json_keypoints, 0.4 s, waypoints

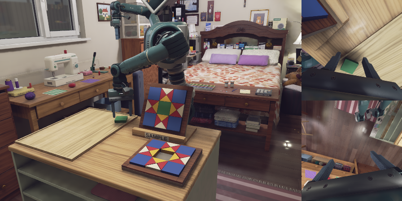R 343 -330 380, 0 0 -100, 0 100 0, 110. L 282 380 65, 0 1 -100, 99 14 0, 66. Base. Camera 181 1415 461, -3 -95 -31, -100 4 -3
{"right": {"points": [342.7, -329.7, 500.1, 342.7, -394.8, 380.2, 342.7, -264.8, 380.1]}, "left": {"points": [281.6, 378.8, 184.8, 324.2, 386.0, 64.9, 239.3, 373.8, 64.7]}, "base": [0.0, 0.0, 0.000]}

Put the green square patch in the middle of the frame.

{"right": {"points": [343.1, -329.8, 500.3, 343.1, -394.8, 380.3, 343.1, -264.8, 380.3]}, "left": {"points": [293.6, 321.7, 168.8, 336.8, 319.8, 49.0, 251.2, 325.1, 48.7]}}
